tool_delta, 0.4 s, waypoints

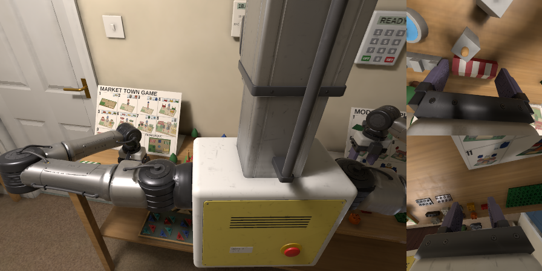R 595 528 637, 0 100 0, 99 0 -17, 51. L -275 647 699, 0 100 0, -99 0 17, 94. Base. Camera 676, 1 56 83, 100 -1 0

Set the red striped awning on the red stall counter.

R500500500 L500500514500500500481
